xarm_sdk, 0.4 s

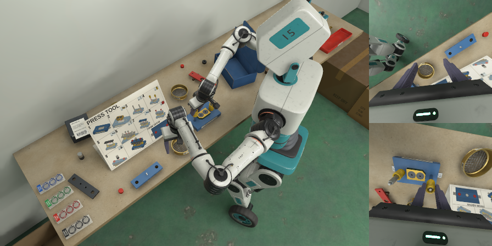R 433 102 907, 25 -9 -96, 37 93 0, 30. L 380 380 978, 1 0 -100, 71 71 1, 86. Base. Camera 19 979 2172, 28 -51 -82, -88 -48 0
right.set_servo_cartesian([433.0, 101.7, 906.8, 179.8, 15.5, 158.5])
right.set_gripper_position(197)
left.set_servo_cartesian([380.2, 379.6, 978.2, 179.6, 0.2, 134.9])
left.set_gripper_position(570)
base.move(0.0, 0.0, 0.0)

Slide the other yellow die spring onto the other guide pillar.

right.set_servo_cartesian([432.9, 101.7, 869.5, 179.8, 15.5, 158.5])
right.set_gripper_position(130)
base.move(-0.2, 0.0, 0.0)
